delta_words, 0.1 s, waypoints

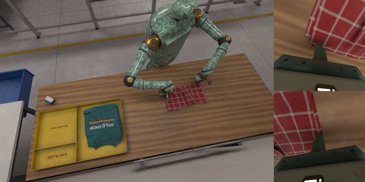R 214 1116 467, 2 100 0, -97 2 -26, 0. L 529 1116 597, -1 100 0, -96 -1 -28, 0. Base. Camera 1137, -2 91 42, 100 3 0

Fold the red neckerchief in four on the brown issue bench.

R right 1 up 11 near 1 tipaway 0 L right 1 up 12 tipaway 0 B500500500
